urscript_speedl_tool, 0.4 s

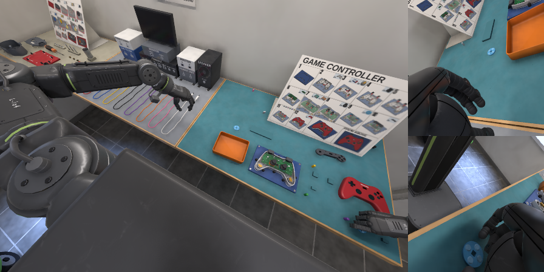R 538 566 -27, 0 100 0, -99 0 16, 25, tips 13 13 90, 13 65 91, 5 36 63, -8 34 55, -17 33 50. L -84 442 409, 0 100 0, -98 0 -19, 25, tips 12 -20 105, 20 -58 105, 5 -58 105, -8 -34 55, -18 -33 50. Base. Head 29 59. Camera 565, 0 85 52, 100 0 0

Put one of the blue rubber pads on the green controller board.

speedl(in_tool([0.000, -0.002, 0.004, 0.00, 0.00, 0.00]), a=5) # right
rq_move(197) # right
set_thumb([0.002, 0.011, 0.000]) # right
set_index([0.003, -0.015, 0.000]) # right
set_middle([0.000, 0.000, 0.000]) # right
set_ring([0.000, 0.000, 0.000]) # right
set_little([0.000, 0.000, 0.000]) # right
speedl(in_tool([0.000, 0.000, 0.000, 0.00, 0.00, 0.00]), a=5) # left
rq_move(175) # left
set_thumb([0.000, 0.000, 0.000]) # left
set_index([0.000, 0.000, 0.000]) # left
set_middle([0.000, 0.000, 0.000]) # left
set_ring([0.000, 0.000, 0.000]) # left
set_little([0.000, 0.000, 0.000]) # left
set_base([0.000, 0.000, 0.000])
set_head([0.00, 0.00])
